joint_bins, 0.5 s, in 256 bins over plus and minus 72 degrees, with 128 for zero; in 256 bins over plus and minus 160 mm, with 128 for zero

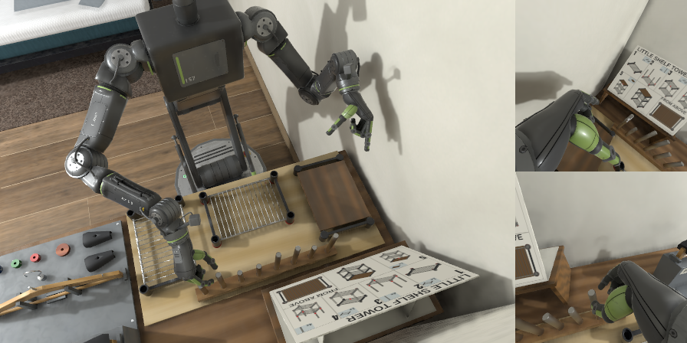R joints 62 42 -65 86 37 -52 97, 669 -196 199, 36 53 -77, 83 -56 0, 13, tips 16 27 123, 16 66 124, 7 43 73, -10 40 65, -21 39 59. L joints 27 29 17 126 39 -98 74, 500 306 344, 50 -64 -58, -72 -68 12, 72, tips 15 12 123, 16 -105 124, 6 -43 75, -10 -40 66, -22 -39 60. Torso joints 456. Base. Camera 922 -155 1208, -44 18 -88, 39 92 -1

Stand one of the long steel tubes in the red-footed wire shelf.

125 122 127 121 123 131 129 47 127 125 129 127 131 129 128 128 128 128 128 129 128 128 129 128 128 128 128 128 128 128 190 128 128 128 128 128 128 128 128 128 128 128 128 128 128 128 128 128 128 128
